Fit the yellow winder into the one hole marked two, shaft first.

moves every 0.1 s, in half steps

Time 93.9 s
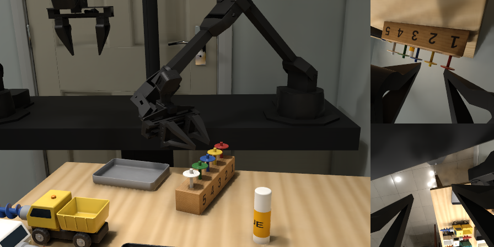C517 R443529484500600500600500495066 L517571436571528435569495573040

L475396515
L479408511
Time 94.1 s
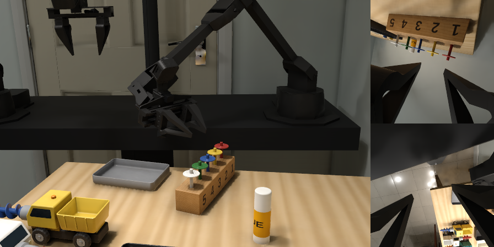C517 R443529484500600500600500495066 L516567438570529435569495573040

L484424507
hold
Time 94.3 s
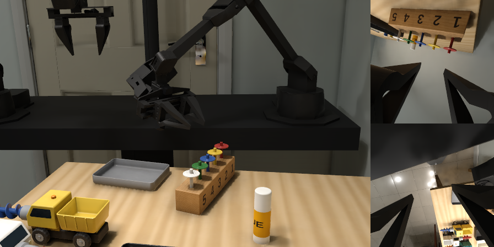C517 R443529484500600500600500495066 L515562439570529435569496573040

hold
hold
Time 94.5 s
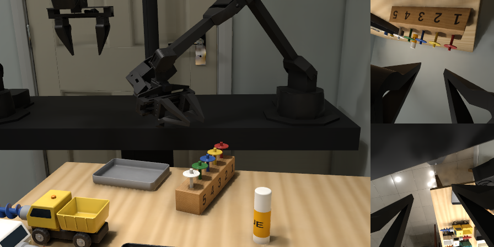C517 R443529484500600500600500495066 L514561439570529435569496573040

hold
hold
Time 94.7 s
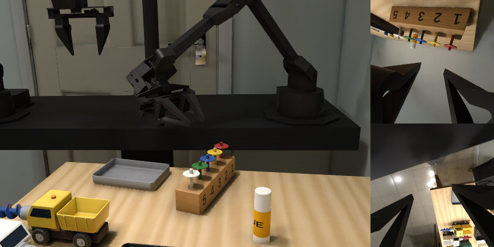C517 R443529484500600500600500495066 L514561439570529435569496573040

hold
hold
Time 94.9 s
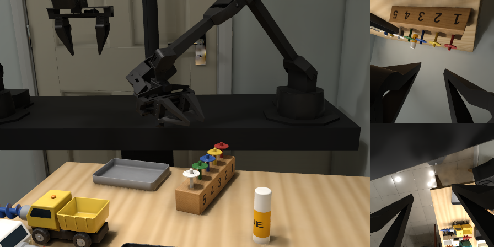C517 R443529484500600500600500495066 L514561439570529435569496573040

hold
hold
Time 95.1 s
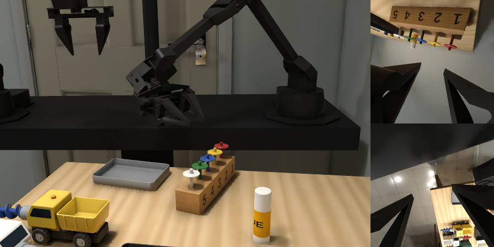C517 R443529484500600500600500495066 L514561439570529435569496573040

done
